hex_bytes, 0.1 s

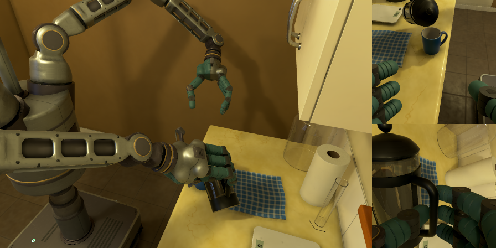R 129 641 601, 75 58 33, 66 -73 -20, 8, tips 0 -20 232, 37 11 234, 0 16 234, -37 15 234. L 110 640 1030, -11 59 -80, -99 0 14, 117, tips 0 74 232, 37 -71 235, 0 -71 235, -37 -71 235. Camera 855, 1 59 81, 100 -1 0

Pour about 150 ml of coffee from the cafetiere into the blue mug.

8097FB7FA8167E67BBFFF8008008008008008008008008008008008008008008008008008006BC800800800800800800800800800800800800
